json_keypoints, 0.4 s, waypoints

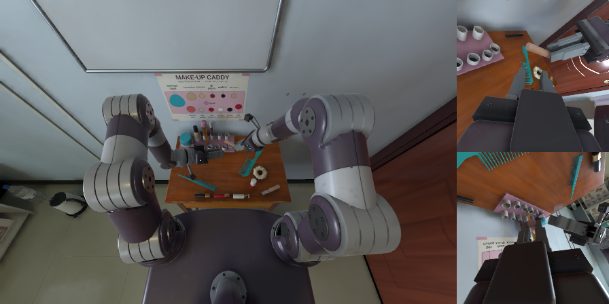R 433 -45 943, 26 56 -79, -82 56 13, 14. L 414 42 918, 36 -86 -37, -66 -52 54, 32. Base. Head 0 57. Camera 12 0 1551, 54 0 -84, 0 -100 0
{"right": {"points": [402.6, -111.6, 1037.9, 447.3, -54.3, 940.9, 419.3, -35.0, 945.4]}, "left": {"points": [370.6, 145.2, 962.5, 396.8, 29.1, 932.3, 431.3, 55.9, 904.0]}, "base": [0.0, 0.0, 0.000], "head": [0.001, 0.998]}

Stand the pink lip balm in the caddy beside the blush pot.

{"right": {"points": [402.8, -118.2, 1036.5, 446.6, -54.0, 944.4, 429.0, -43.8, 945.5]}, "left": {"points": [402.9, 148.3, 950.3, 427.7, 27.7, 956.3, 442.2, 41.1, 903.9]}, "head": [0.003, 0.997]}
